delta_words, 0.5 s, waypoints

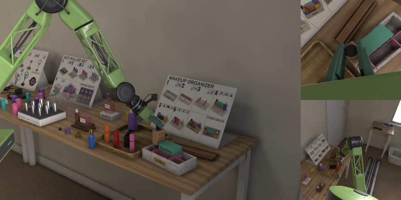R 50 605 1510, 70 69 18, 25 0 -97, 23. Base. Camera 745, 0 31 95, 100 0 0

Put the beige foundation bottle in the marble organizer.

R left 1 down 36 tipaway 0 close 23 B500500500
